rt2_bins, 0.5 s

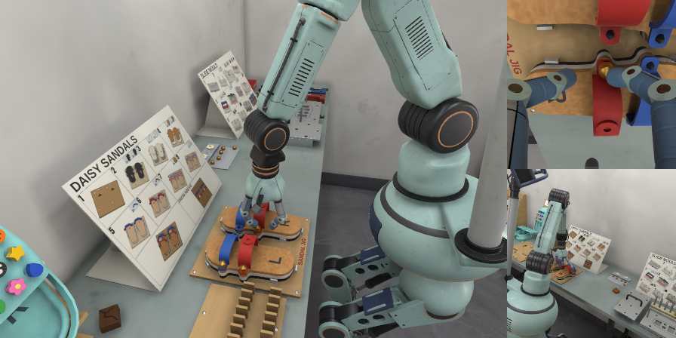R 321 151 61, 2 -6 -100, 87 -49 4, 92, tips 0 -25 147, 22 13 147, -96 56 128. Base. Camera 201 724 587, 21 -81 -54, -97 -24 -1

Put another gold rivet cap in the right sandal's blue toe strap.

0 132 68 160 129 129 90 90 128 128 128 123 126 126 128 128 128 128 128 128
